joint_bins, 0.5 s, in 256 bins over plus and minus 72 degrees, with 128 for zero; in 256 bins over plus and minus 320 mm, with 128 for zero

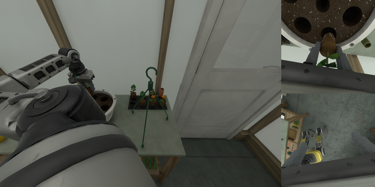R joints -8 138 36 86 139 -109 24, 348 -316 1317, 0 0 -100, 0 -100 0, 110. L joints 101 137 -89 106 -99 91 17, 103 635 996, 11 13 -98, -76 65 0, 37. Torso joints 439. Base. Head 55 38. Camera 90 71 1325, 45 64 -62, 82 -57 0

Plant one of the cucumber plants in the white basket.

128 128 128 128 128 128 128 255 129 129 120 128 125 121 128 82 128 128 128 128 128 128
